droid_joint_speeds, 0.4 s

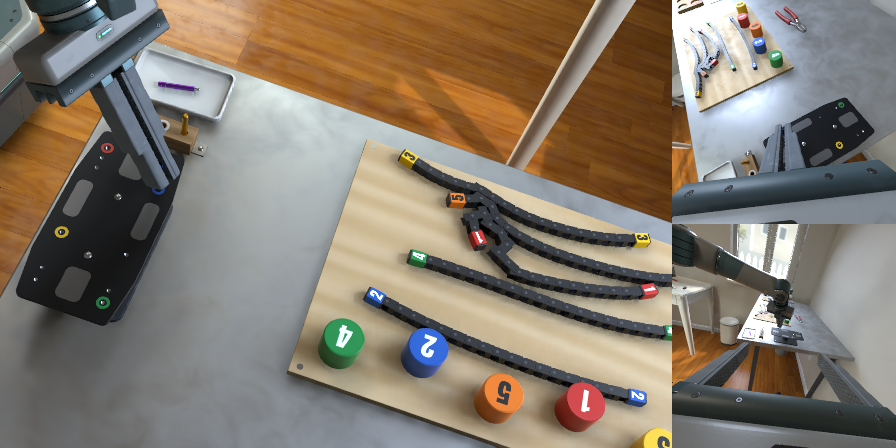R joints 26 22 -16 135 -133 73 -4, 597 -64 242, 65 70 -30, 75 -65 12, 128. L joints 84 21 -96 52 -124 69 77, 903 296 81, 46 33 -82, 57 -82 -1, 5. Torso joints 687. Camera 1411 152 839, -45 32 -83, 31 93 19

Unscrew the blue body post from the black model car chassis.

[0.00, 0.00, 0.00, 0.00, 0.00, 0.00, 0.00, 0.00, -0.01, -0.28, 0.02, -0.49, 0.02, 0.18, 0.21, 1.00, 0.000]
